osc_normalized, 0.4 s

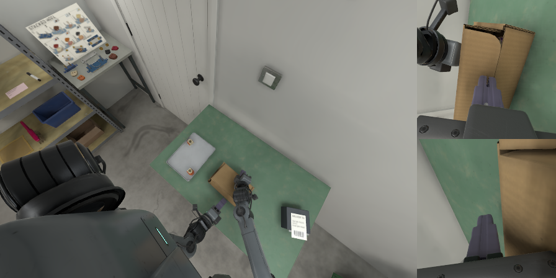R 467 26 72, 64 33 -70, -71 -10 -70, 0. L 266 -6 93, 91 2 -41, -41 -5 -91, 2. Base. Camera 200 43 987, 27 29 -92, 73 -68 0

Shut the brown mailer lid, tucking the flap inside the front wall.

[0.010, 0.001, -0.002, -0.013, 0.027, -0.013, 1.00, 0.017, 0.005, -0.014, 0.010, -0.012, 0.000, 0.87, 0.000, 0.000, 0.000]
